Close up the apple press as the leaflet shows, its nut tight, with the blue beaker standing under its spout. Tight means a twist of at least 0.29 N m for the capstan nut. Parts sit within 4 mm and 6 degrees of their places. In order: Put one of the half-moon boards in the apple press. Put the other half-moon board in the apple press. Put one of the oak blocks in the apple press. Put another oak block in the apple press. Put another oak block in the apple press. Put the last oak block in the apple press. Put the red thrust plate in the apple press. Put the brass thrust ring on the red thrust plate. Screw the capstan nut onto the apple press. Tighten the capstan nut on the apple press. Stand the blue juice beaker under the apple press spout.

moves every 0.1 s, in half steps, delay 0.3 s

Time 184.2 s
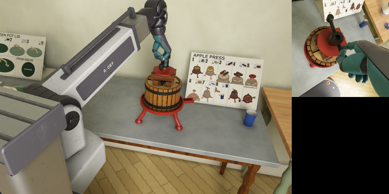C532 R507604485457589489587545523000t532578594i528615614m506529574r492526568l481529565e494556461

R515504566i502497501
R540502556i503499501
R556502538
R565504513
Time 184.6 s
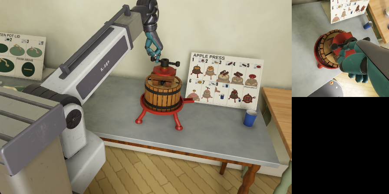C532 R501604498456589488586545522000t532578594i527609615m506529574r492526568l481529565e488556471

R566504485i501503499
R557504463
R538504451
R518502450i499503499
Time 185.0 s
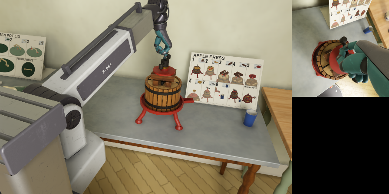C532 R513604504456589488586546523000t532578594i530607617m506529574r492526568l481529565e498556480

R503502454i498503498
R493502462i498503498
R488502471
R485504479i498500500
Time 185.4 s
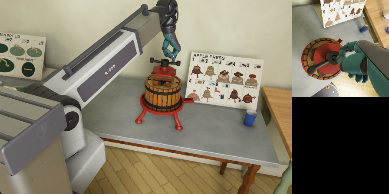C532 R520604494456589489586545523000t532578594i531610616m506529574r492526568l481529565e505556471

R486504484i498497502
R487502487i497496502
R488502490i497494503
R488502492i496493504
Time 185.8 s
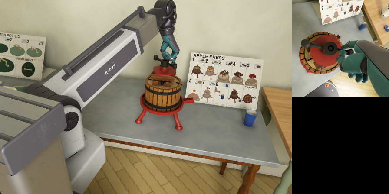C532 R517605488456589489586545523000t532578594i530615613m506529574r492526568l481529565e502556465

R490502494i496491505
Ri495489506
Ri495486507
Ri495488506
